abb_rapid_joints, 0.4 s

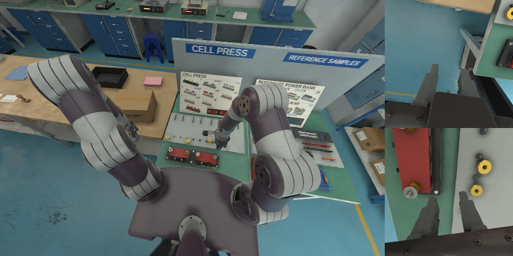R joints -19 18 42 106 2 14 94, 349 -85 922, 0 1 -100, 97 22 0, 35. L joints 43 20 16 125 0 19 -44, 281 393 992, 0 0 -100, -3 -100 0, 35. Torso joints 777. Base. Camera 9 13 1639, 52 9 -85, 16 -99 0
T_ROB_R: MoveAbsJ [-19.2,18.5,41.7,105.8,2.4,13.9,93.9], vmax, fine, tool0;
T_ROB_R: g_MoveTo 34.9;
T_ROB_L: MoveAbsJ [42.7,20.0,15.5,124.9,-0.1,19.3,-44.1], vmax, fine, tool0;
T_ROB_L: g_MoveTo 34.7;
Set_torso [777.4];
Set_base [0.0,0.0,0.0];

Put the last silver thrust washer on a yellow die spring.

T_ROB_R: MoveAbsJ [-6.2,28.6,42.5,97.5,-1.7,11.0,89.6], vmax, fine, tool0;
T_ROB_L: MoveAbsJ [42.8,19.9,15.5,124.9,-0.1,19.2,-44.2], vmax, fine, tool0;
Set_base [-0.1,0.1,0.0];
